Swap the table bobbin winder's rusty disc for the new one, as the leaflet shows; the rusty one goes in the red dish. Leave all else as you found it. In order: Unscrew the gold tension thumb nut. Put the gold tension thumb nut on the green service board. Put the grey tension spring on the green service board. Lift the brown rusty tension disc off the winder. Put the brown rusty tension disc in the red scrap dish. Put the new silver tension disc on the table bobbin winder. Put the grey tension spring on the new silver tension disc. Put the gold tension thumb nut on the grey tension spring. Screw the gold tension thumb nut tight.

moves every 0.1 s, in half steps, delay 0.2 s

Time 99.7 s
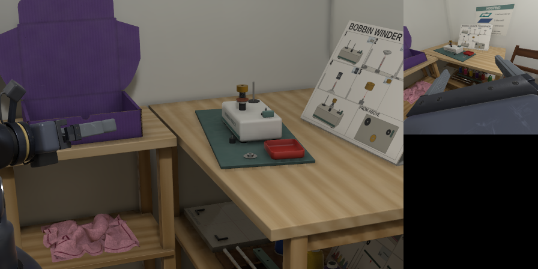C517 R451581529573507568567471432110e384532556

hold
R500496500
R500486500e500486500
R501470502e502468499
R501458502e500458500
R500450500e498458504
R500450500e498460504
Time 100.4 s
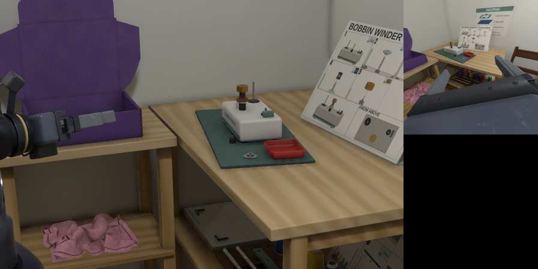C517 R451576529573506568567471432110e384529556

R500456500e500460500
R501458502e500458500
R501460502e500458500
R500456500e500458500
R500460500e502458499
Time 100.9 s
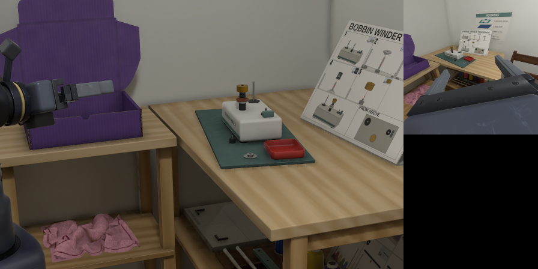C517 R451563529573507568567471432110e384518557

R500458500e500458500
R501460502e500458500
R501460502e502458499
R500468500e502458493
R502480499e504468492
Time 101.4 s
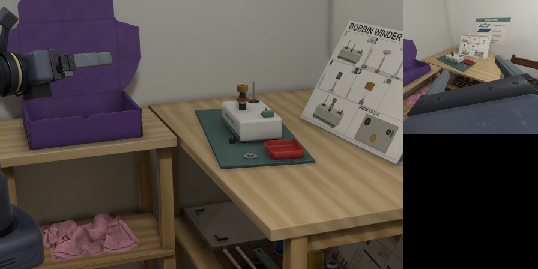C517 R451552529573507568567471432110e384506557

hold
hold
hold
hold
hold
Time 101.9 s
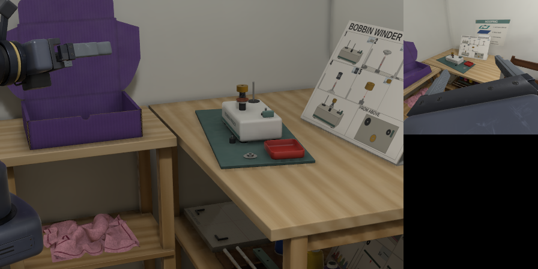C517 R451549529573506568567471432110e384500555

B502499500
B508494500
B518485500
B528476500
B537470500
R503500500 B543465500
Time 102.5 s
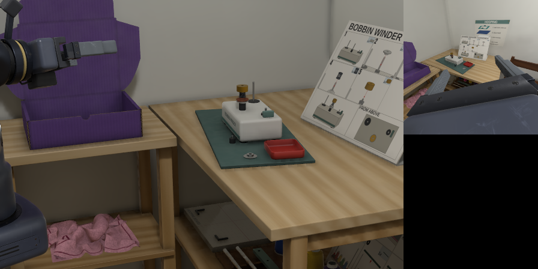C517 R453548529573506568567471432110e389500556

B547462500
B548461500
B547462500
B542466500
B536471500
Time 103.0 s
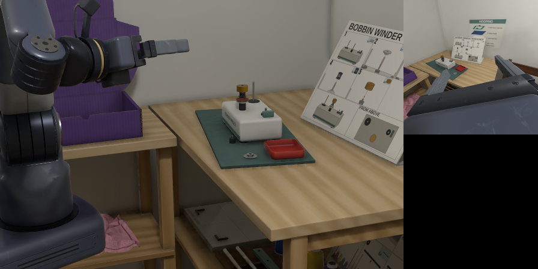C517 R485549529573507568567471432110e419500556

B527478500
B517486500
hold
hold
hold
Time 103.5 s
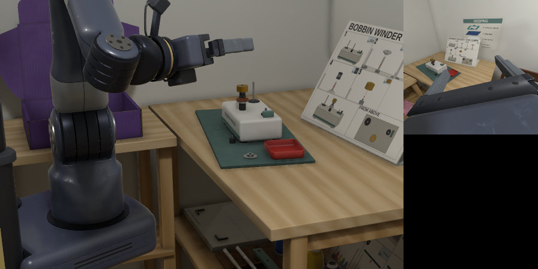C517 R508549530573507568567471432110e442500557

hold
hold
hold
hold
R513498513498500501460
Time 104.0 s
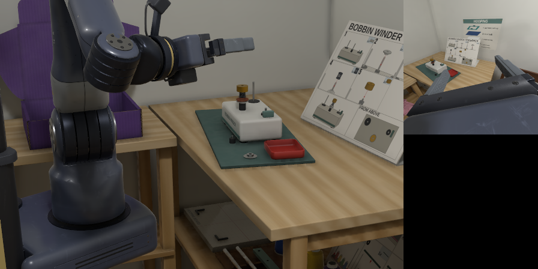C517 R508549530573507568567471432110e442500557

R529498530495500504460
R545498553491500507460
R556496570488500510460
R559496581484500512460
R557498587483500514464
R551500592481500515500
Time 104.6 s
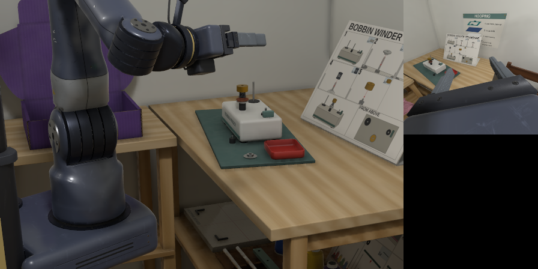C517 R517548540572515568569471434082e438500564

R545502595480500516500
R538504595478502517500
R535506598477500519500
R527508601475500520500
R523510599476500522500
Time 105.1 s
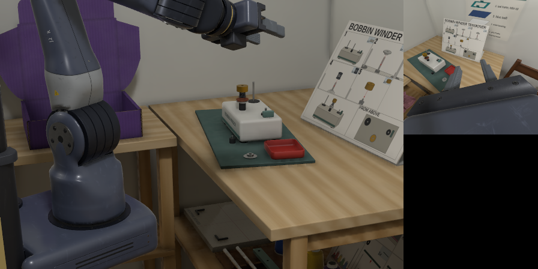C517 R530549562568535565574470439046e424502570

R517510602476498522500
R514514601476498522500
R509516601473498521500
R506518603475498523500
R500520602475498523500
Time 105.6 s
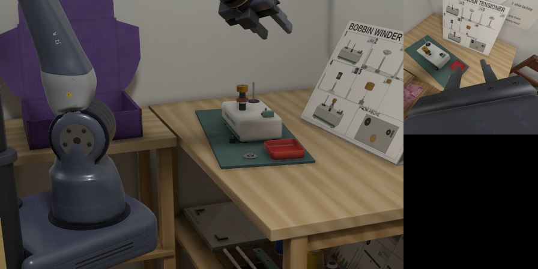C517 R537553591556564553581473448046e421502559

R496522601475496523500
R492524599478496523500
R490526600478496523500
R486528598476496522500
R483530598479496522500
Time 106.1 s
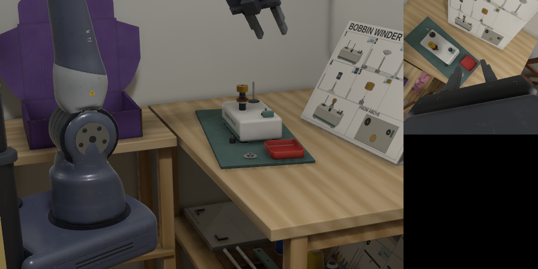C517 R537558619538586535587480456046e440500559

R481532595481498521500
R480534593481498521500
R475538594481496521500
R474542590482496519500
R472550587485496517500
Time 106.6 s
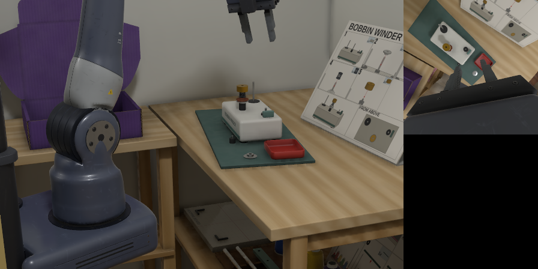C517 R533567646518597517592489462046e461504578

R473554578486496514500
R476558563489498512500
R481558543492500509500
R491542520497500505500
R497528505500498503500
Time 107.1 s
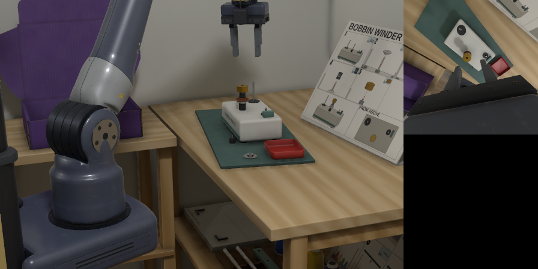C517 R527581668503600502594498465046e473516601

R500512497
R500506497
hold
hold
hold
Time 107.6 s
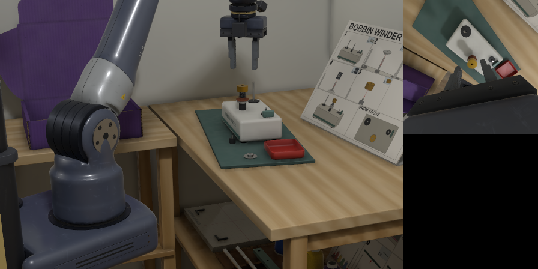C517 R526588671500600500594500466046e474519604

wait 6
R499496496
hold
hold
hold
R497504493500500500496
R494512487
R495524481
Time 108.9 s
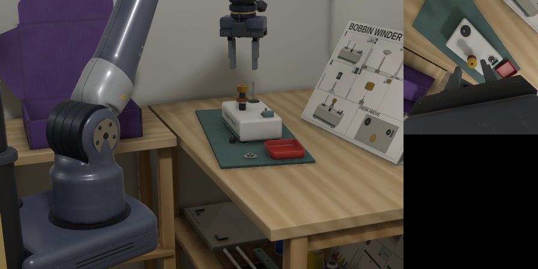C517 R526588671500600500594500466046e474519604

R495532481
R496538488
R497540493
R499532496
R500520497
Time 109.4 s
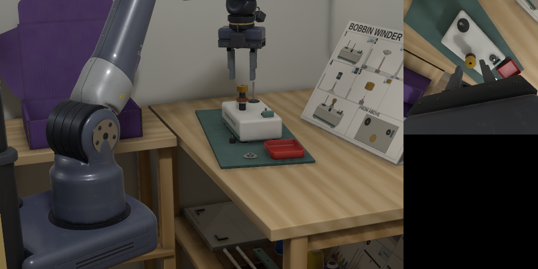C517 R524594667500600500594500466042e473517602

R500510497
R499504498
hold
hold
hold
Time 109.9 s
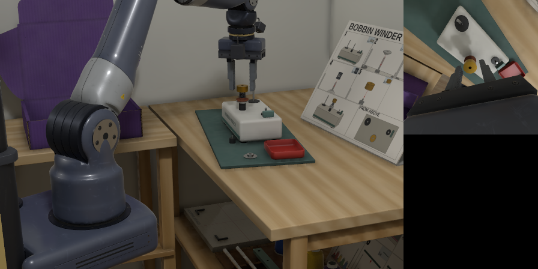C517 R524601667500600500594500466042e474518603

R500498500500500500474
R501498502500496500500
R501498502500466500500
R500498500500432500500
R499498498499408498500
R500498497499398498500
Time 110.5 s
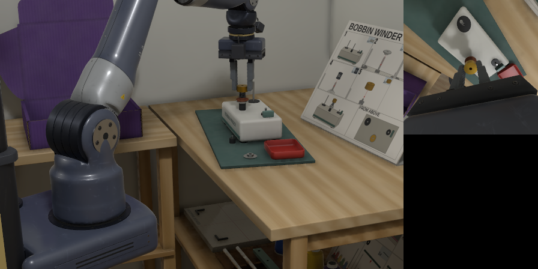C517 R524601667500600500597500476028e474518603

R500498497499392498500
R500498497499390496500
R500498497499390496500
R502498499499390496500
R502498499500390497500
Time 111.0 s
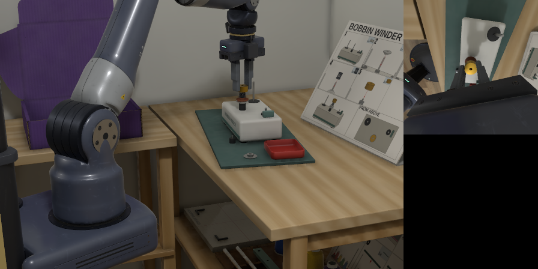C517 R524601667499600500575501566027e475518603

R502498499502392496500
R502498499502390496500
R502498499502390496500
R502498499502390496500
R502498499502388496500
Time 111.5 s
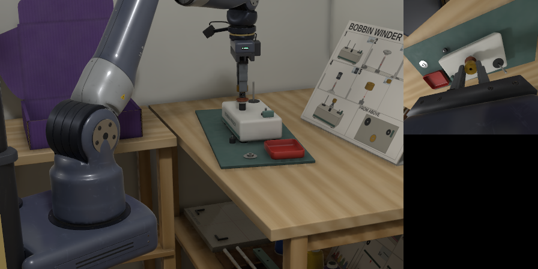C517 R524601667499600499482500598027e475519604

R502498499500388497500
R500498500500390497500
R500498500500392497500
R500498500500390497500
R500496500502388496500
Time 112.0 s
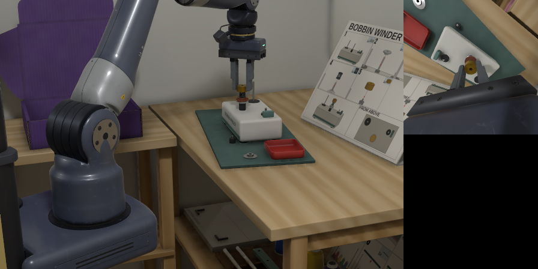C517 R524601667499600500406499535027e475518603

R500496500502388496500
R500496500501388494500
R500496500501390494500
R500496500502390496500
R500496500502390496500
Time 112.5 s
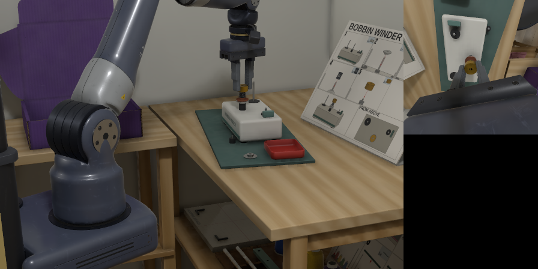C517 R524601667499600499422499437027e475519604

R500496500502390496500
R499496498502390496500
R499496498500390497500
R499496498500396497500
R499496498502436499500
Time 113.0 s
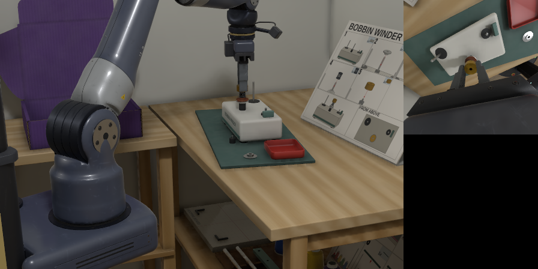C517 R524600667499600499505499400027e474518604

R499496498502478499500
hold
hold
R499498498502502499511
R499498498502506499500
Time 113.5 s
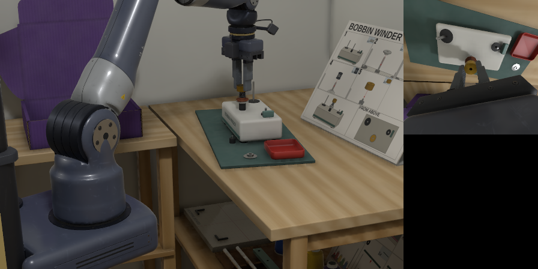C517 R524600667500600499560500420027e474518604

R499498498502514499500
R500498497500528500500
R500498497501560502500
R500500497501592502500
R500500497501606502500
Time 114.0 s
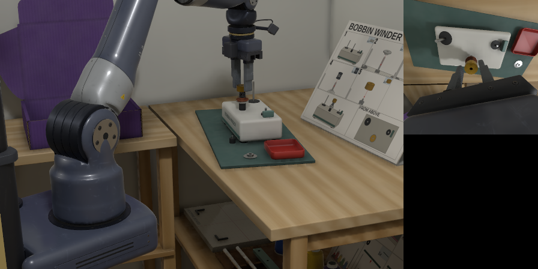C517 R524600668500600500551500414038e474518603

R499498498501608502500
R499498498501608502500
R499498498501608502500
R500498497501610502500
R500498497501610502500
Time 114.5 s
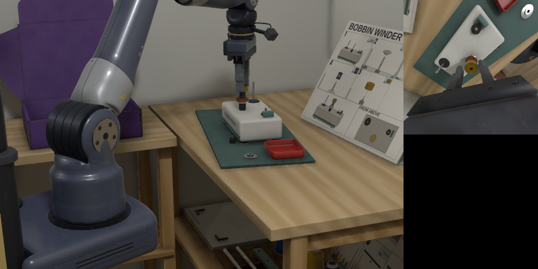C517 R524600668500600500459500409038e474518603

R500498497501610502500
R499498498501608502500
R499498498501608502500
R499498498501610502500
R500500497501610502500
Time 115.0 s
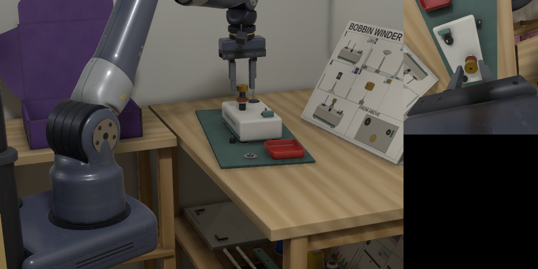C517 R524600668500600500401500488038e474518603

R500500497501610502500
R499498496502608503500
R499498498502610503500
R499498498501608502500
R499498498501608502500
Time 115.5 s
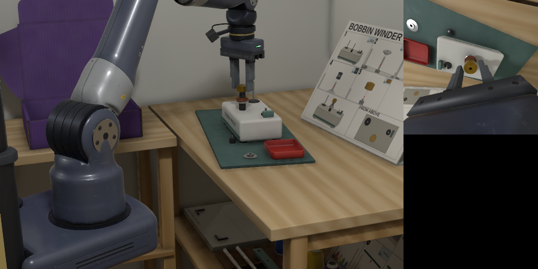C517 R524600667500600500439500580038e474518603

R500498497501608502500
R500498497501610502500
R500498497501610502500
R499498498501610502500
R499498498501610502500
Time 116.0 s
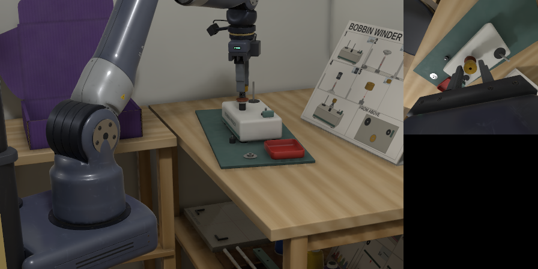C517 R524600668500600500536500593038e474518603

R499500498501610502500
R500500497501610502500
R500498497501602502479
R499498498501564502500
R499498498500524500500
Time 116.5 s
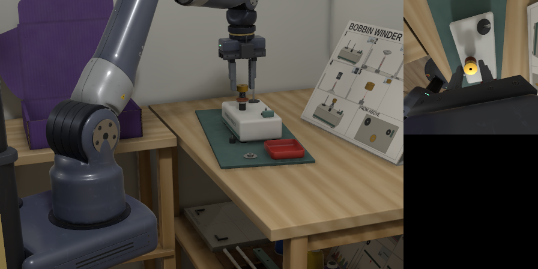C517 R524600668500600500599500516038e474518604

R500498497500496500500
R500498497500474500500
R500498497500438497500
R500498497500406497500
R500498497500392497500
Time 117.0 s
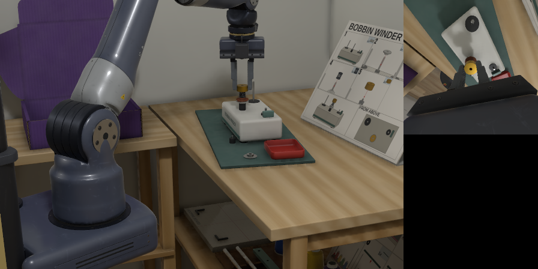C517 R524600668500600500600500495027e474518603

R500498497499390496500
R500498497499388496500
R502498499500390497500
R502498499500392497500
R502498499502390496500
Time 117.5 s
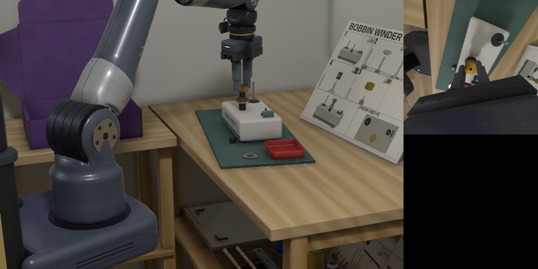C517 R524600668499600499560501580027e474518604

R502498499502388496500
R502498499502390496500
R502498499502390496500
R502498499500392497500
R502498499500390497500
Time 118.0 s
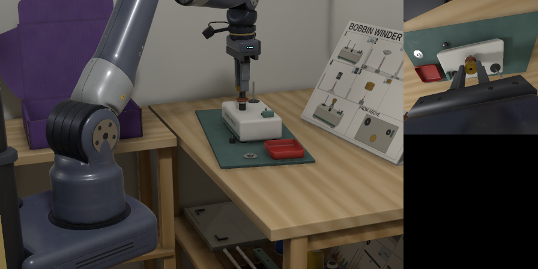C517 R524600667499600500462500592027e474518603

R501498502500390497500
R501498502502388496500
R500498500502390496500
R500498500501390494500
R500498500501390494500
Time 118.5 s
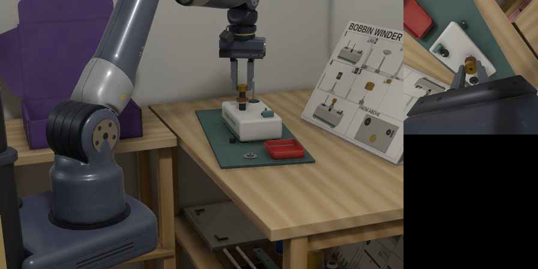C517 R524600667499600499403499525027e475518603

R500498500502390496500
R500498500500390497500
R500498500502392496500
R500498500502390496500
R500498500502388496500
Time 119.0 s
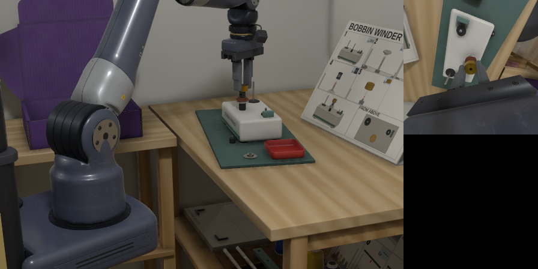C517 R524600667499600499437499422027e475519604

R499498498502392496500
R499498498502392496500
R499498498500398497500
R499498498500436497500
R499498498502476499500
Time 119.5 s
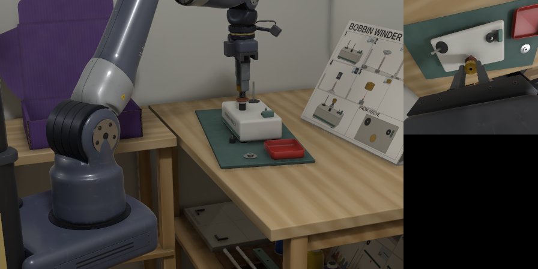C517 R524600667500600500535500406027e474518603

hold
hold
R499498498500502500511
R499498498500506500500
R499498498500516500500
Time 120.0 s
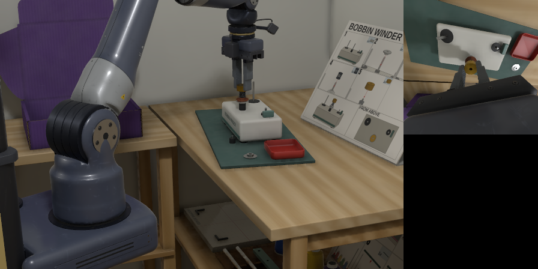C517 R524600668500600500560500420027e474518603

R500498497502528499500
R500498497502560499500
R500498497501592502500
R499498498501606502500
R499500498501608502500
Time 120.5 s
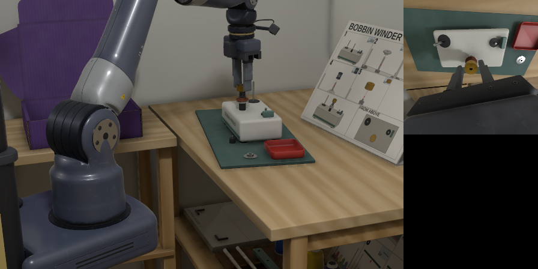C517 R524600668501600500537500407038e474518603

R499498498501608502500
R500498497501610502500
R500498497501610502500
R500500497501608502500
R500498497501610502500
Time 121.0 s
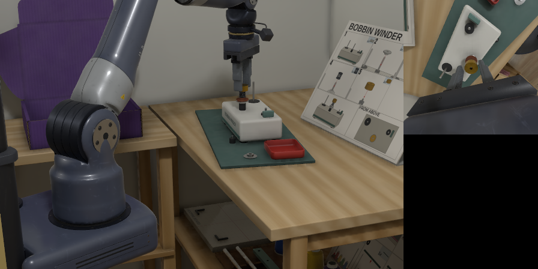C517 R524600668501600500441500419038e474518603

R499498498501608502500
R499498498501610502500
R499500498501610502500
R500498497501610502500
R500498497501608502500
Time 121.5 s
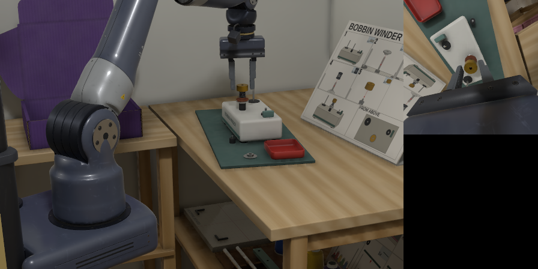C517 R524600668500600500400500499038e474518604

R500498497501610502500
R499498498501610502500
R499498498503608500500
R499500498503610500500
R499498496501608502500
